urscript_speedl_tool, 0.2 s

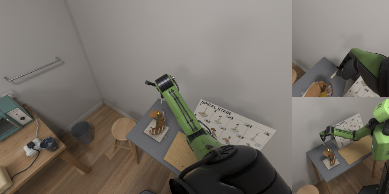R 108 522 514, -4 100 6, 47 -3 88, 0, tips 15 40 124, 16 55 125, 7 44 68, -10 41 60. Base. Head -29 46. Camera 865, 0 72 70, 100 0 0

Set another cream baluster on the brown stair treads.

speedl(in_tool([-0.005, -0.001, 0.070, 0.00, 0.00, 0.00]), a=5)
rq_move(255)
set_thumb([0.000, 0.000, 0.000])
set_index([0.000, 0.000, 0.000])
set_middle([0.000, 0.000, 0.000])
set_ring([0.000, 0.000, 0.000])
set_base([0.000, 0.000, 0.00])
set_head([0.00, 0.00])
